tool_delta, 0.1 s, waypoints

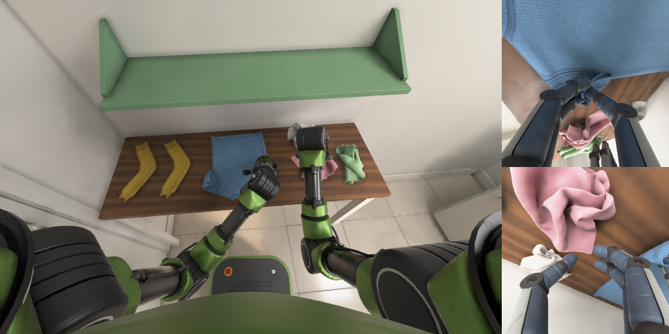R 227 637 455, -2 98 22, -74 13 -66, 24, tips 0 -21 146, 12 20 147, -12 20 147. L 73 683 391, 18 92 35, -10 -34 94, 0, tips 0 6 146, 12 -1 147, -12 -4 148. Base. Camera 1531, 0 85 52, 100 0 0

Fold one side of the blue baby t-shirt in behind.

R444515515500501514501t500500500i500500500m500500500 L516503493486491500501t500475486i500519490m500522488
